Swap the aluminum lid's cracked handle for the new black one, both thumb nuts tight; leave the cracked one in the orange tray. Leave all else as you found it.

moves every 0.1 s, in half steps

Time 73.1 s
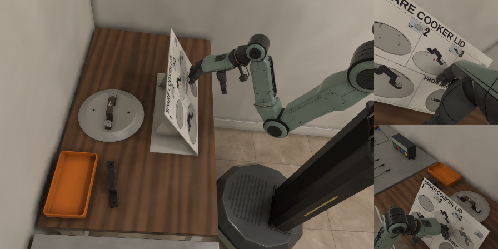C556 R550711437500600500405500531115t519487648i527625649m505626650r484626645e623723407

hold
R500496500
R500488500e500488500
R500478500e502476498
R500468500e502466498
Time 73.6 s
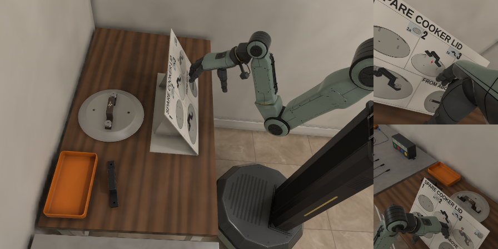C556 R550707437500600500405500531115t519487648i527625649m505626650r484626645e623720407

R500458500e498460502
R500448500e490456506
R500452500e494458504
R500456500e498458502
R500460500e500458500
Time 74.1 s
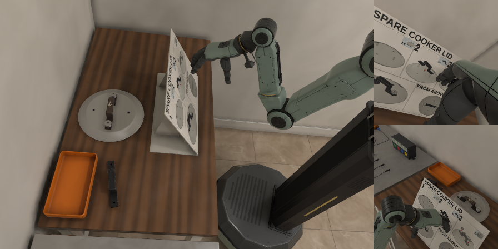C556 R550695437500600500405500531115t519487648i527625649m505626650r484626645e622709408

R500458500e500460500
R500462500e502460498
R500460500e502460498
R500460500e500460500
R500458500e498460500
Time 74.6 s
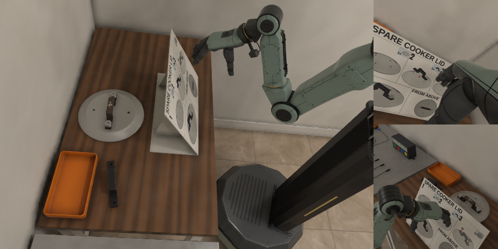C556 R550684437500600500405500531115t519487648i527625649m505626650r484626645e622697408

R500462500e502460498
R500460500e502458498
R500458500e500458500
R500458500e500458500
R500458500e500458500
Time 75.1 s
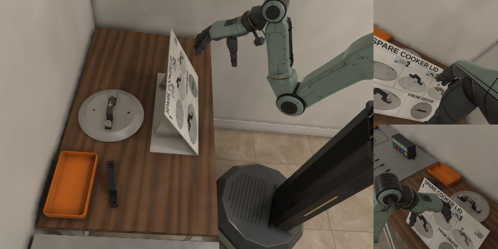C556 R550671437500600500405500531115t519487648i527625649m505626650r484626645e622686408

R500458500e502458500
R500462500e504460498
R500470498e510462494
R500480498e510474494
hold
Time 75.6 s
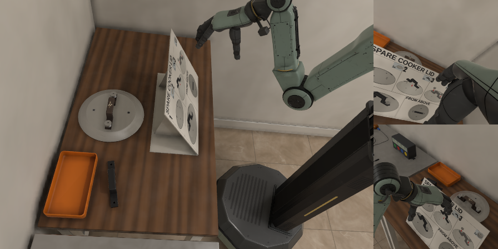C556 R550663437500600500405500531115t519487648i527625649m505626650r484626645e623676407

hold
R500498502
hold
hold
hold
B506500507
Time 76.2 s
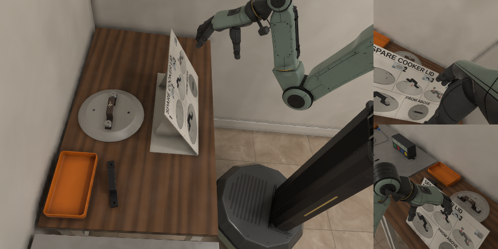C556 R550663437500600500405500531115t519487648i527625649m505626650r484626645e623676407

B518500520
B532501533
R488506500 B542502544
B548502551
R494502498 B550502553
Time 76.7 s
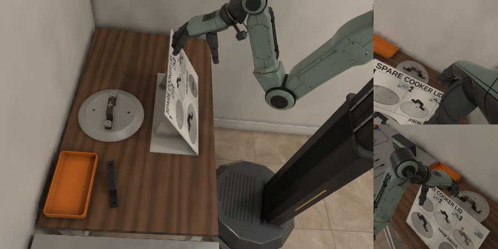C556 R527663426500600500402500518115t519487648i527625649m505626650r484626645e604676405

B548502551
B541502545
B531501534
B519501519
hold
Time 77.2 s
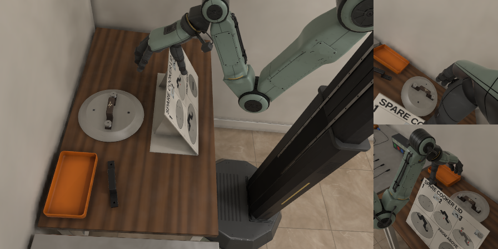C556 R502664409501600500400501503115t519487648i527625649m505626650r484626645e582676400

R509496505
hold
R502498501
hold
hold
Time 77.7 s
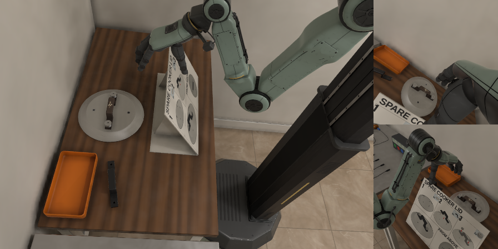C556 R504663409500600500400500503115t519487648i527625649m505626650r484626645e582676401

hold
hold
hold
Ri499500500m500496500
Ri497500500m500472496r500482501
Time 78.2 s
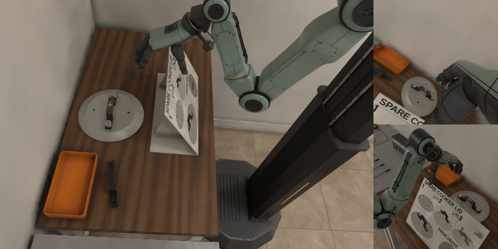C556 R504663409500600500400500503115t519487648i527625649m505625650r484626645e582676401

Ri494500500m501440475r500449490
Ri494500499m502438453r502427457
Rm502460449r503444438
Rm502485469r503475447
Ri499504499
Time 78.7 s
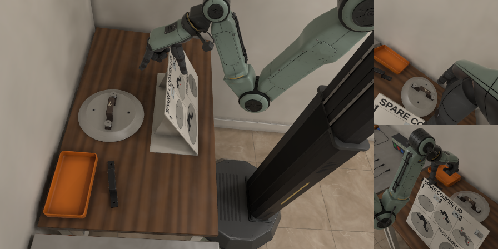C556 R504663409500600500400500503081t520487647i520620650m507554596r486548588e582676401

Rm500498493r500500492
R498502499t500501500i499500500
R485510502500504500500t500504501i500493501m500500496
R465520507500508500500t500507501i500492501
R442530509502512501500t500508501i500494500
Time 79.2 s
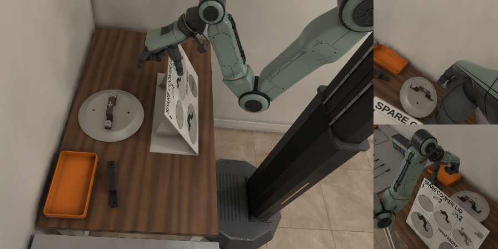C556 R500665410500600500400500506075t520491648i520617650m508552589r486548580e581675400

R428540512504514501500t500506500i500495500
R424550512506514500500t500505500
R426558513508512500500t500505500
R439568512510508503500t500507501i500493501m500500499r500500499
R453578514508504502500t500501500i500499500m500500501r500501500
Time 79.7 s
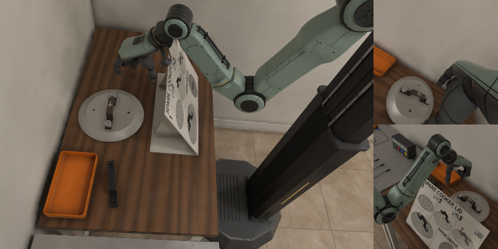C556 R480680414502600505402501517062t520501649i520611650m508553589r486548580e577674399

R461586514506502502500t499500500m500500501
R461588512506500502500m500500501r500500501
R462584510
R464576511503500503500
R470566511
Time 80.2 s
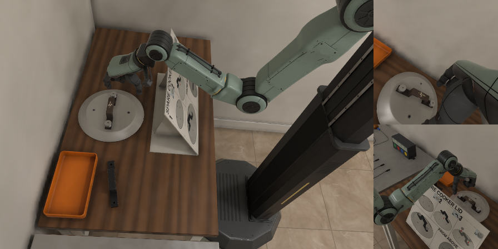C556 R470703417503600509402501518062t519501649i520611650m508553590r486548580e578675398

R477554508
R486532506501500502500
R495512503
hold
hold
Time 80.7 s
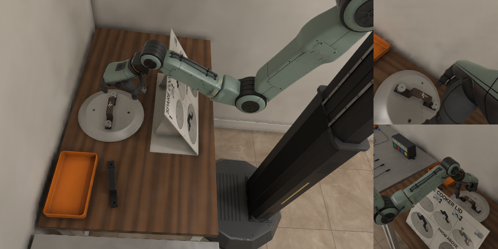C556 R466711419502599510402500518062t519501649i520611650m508553590r486548580e578674398

R492502500500526500500
R485506502500552500500
R481508503502560501500
R481508503502560501500
R483506502500560500500
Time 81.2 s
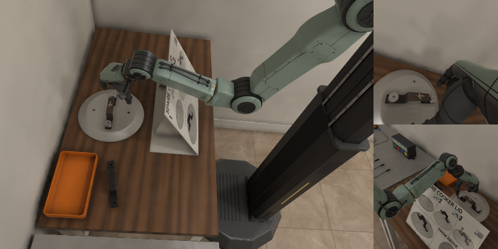C556 R463712419506599508418500557062t519501649i520611650m508553590r486548580e571672395

R483506502500560500500
R482506504502562501500
R482508504502562499500
R482510504501560498500
R482512504500558500500
